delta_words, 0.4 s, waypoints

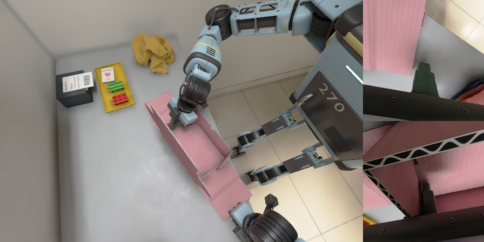R -5 628 264, -36 90 -25, 57 0 -82, 2. L 213 622 -68, 0 100 1, 58 1 -81, 0. Base. Camera 646, 5 91 42, 100 -5 0

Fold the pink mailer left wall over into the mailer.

R left 1 down 12 tipaway 0 close 2 L left 1 down 16 tipaway 0 B500501500
